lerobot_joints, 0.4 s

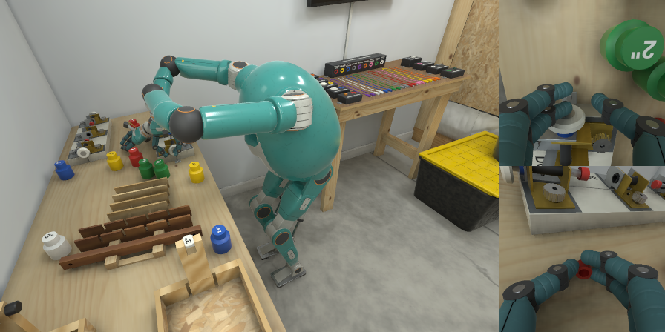R joints 115 63 -110 109 -148 82 13, 642 -302 883, 73 -48 -49, -37 -88 31, 6, tips 0 -11 145, 12 7 144, -12 16 147. L joints 118 32 -75 91 -83 90 83, 459 -52 925, 0 0 -100, 100 -3 0, 20, tips 0 19 146, 12 -18 147, -12 -18 147. Torso joints 406. Base. Camera 467 878 1443, -27 -77 -57, -92 38 -7
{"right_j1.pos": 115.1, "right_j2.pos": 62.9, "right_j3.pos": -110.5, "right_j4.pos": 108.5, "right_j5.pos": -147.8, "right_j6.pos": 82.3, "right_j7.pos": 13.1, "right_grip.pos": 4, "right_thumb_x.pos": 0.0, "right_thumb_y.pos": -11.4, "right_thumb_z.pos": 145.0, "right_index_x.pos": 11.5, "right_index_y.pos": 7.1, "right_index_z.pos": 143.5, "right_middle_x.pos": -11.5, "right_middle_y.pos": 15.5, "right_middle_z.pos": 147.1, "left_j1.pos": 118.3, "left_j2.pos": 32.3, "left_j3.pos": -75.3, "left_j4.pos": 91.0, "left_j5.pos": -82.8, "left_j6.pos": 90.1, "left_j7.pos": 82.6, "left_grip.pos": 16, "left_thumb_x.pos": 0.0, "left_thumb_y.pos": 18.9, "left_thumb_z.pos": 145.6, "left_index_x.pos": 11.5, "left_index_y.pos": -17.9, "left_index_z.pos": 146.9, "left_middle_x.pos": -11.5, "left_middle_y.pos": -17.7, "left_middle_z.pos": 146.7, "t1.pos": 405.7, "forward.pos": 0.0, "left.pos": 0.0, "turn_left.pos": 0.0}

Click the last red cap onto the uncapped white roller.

{"right_j1.pos": 114.8, "right_j2.pos": 62.8, "right_j3.pos": -110.3, "right_j4.pos": 108.4, "right_j5.pos": -147.9, "right_j6.pos": 82.3, "right_j7.pos": 13.1, "right_grip.pos": 0, "right_thumb_x.pos": 0.0, "right_thumb_y.pos": -2.7, "right_thumb_z.pos": 141.5, "right_index_x.pos": 11.5, "right_index_y.pos": 6.8, "right_index_z.pos": 143.4, "right_middle_x.pos": -11.5, "right_middle_y.pos": -0.3, "right_middle_z.pos": 140.3, "left_j1.pos": 118.3, "left_j2.pos": 32.3, "left_j3.pos": -75.3, "left_j4.pos": 90.9, "left_j5.pos": -82.8, "left_j6.pos": 90.1, "left_j7.pos": 82.5, "left_grip.pos": 16, "left_thumb_x.pos": 0.0, "left_thumb_y.pos": 19.2, "left_thumb_z.pos": 145.7, "left_index_x.pos": 11.5, "left_index_y.pos": -17.7, "left_index_z.pos": 147.0, "left_middle_x.pos": -11.5, "left_middle_y.pos": -17.6, "left_middle_z.pos": 146.7, "t1.pos": 405.7, "forward.pos": 0.0, "left.pos": -0.1, "turn_left.pos": 0.0}
